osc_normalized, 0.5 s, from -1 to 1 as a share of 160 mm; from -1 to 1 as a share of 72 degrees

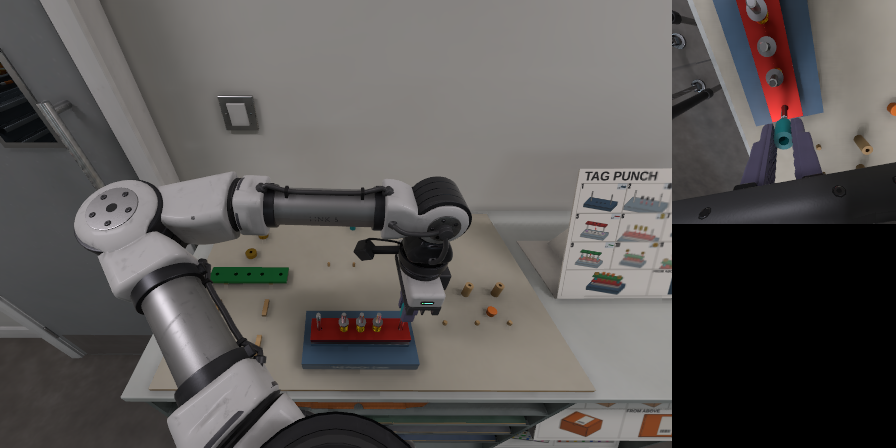R 516 -125 1014, -1 0 -100, 100 -1 -1, 16. Base. Head 0 42. Camera 254 0 1454, 74 0 -67, 0 -100 0

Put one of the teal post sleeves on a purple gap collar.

[0.002, 0.000, -0.076, 0.000, 0.000, 0.000, 1.00, 0.000, 0.000, 0.000, 0.000, 0.000]
